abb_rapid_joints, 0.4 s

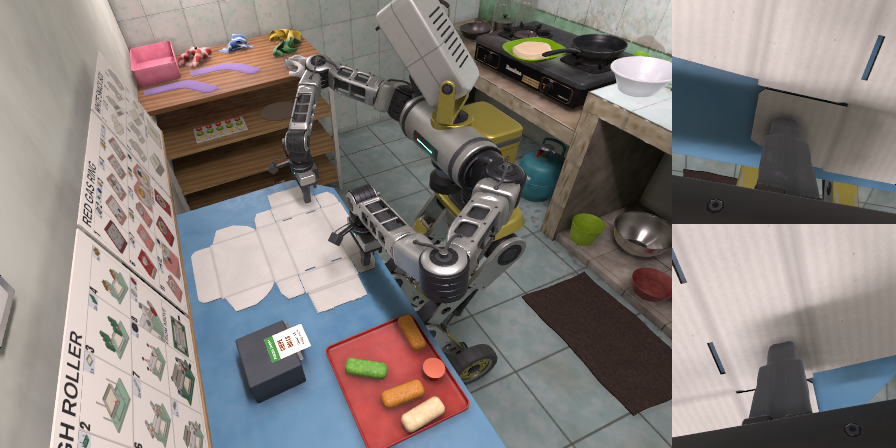R joints 111 52 -119 116 96 -73 60, 394 -213 15, 1 0 -100, 0 -100 0, 0. L joints 93 38 -97 125 -92 85 -93, 333 105 15, 0 0 -100, 0 -100 0, 0. Torso joints 310. Base. Camera 598 783 832, -20 -70 -68, -93 36 -9
T_ROB_R: MoveAbsJ [110.9,51.5,-119.4,116.0,96.1,-72.7,60.0], vmax, fine, tool0;
T_ROB_R: g_MoveTo 0.0;
T_ROB_L: MoveAbsJ [92.5,37.7,-96.9,124.7,-91.6,84.7,-92.8], vmax, fine, tool0;
T_ROB_L: g_MoveTo 0.0;
Set_torso [309.6];
Set_base [0.0,0.0,0.0];

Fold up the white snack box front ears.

T_ROB_R: MoveAbsJ [111.3,57.1,-120.8,118.3,94.3,-73.7,57.8], vmax, fine, tool0;
T_ROB_L: MoveAbsJ [91.6,32.9,-96.8,123.7,-91.9,84.3,-89.1], vmax, fine, tool0;
Set_torso [308.7];
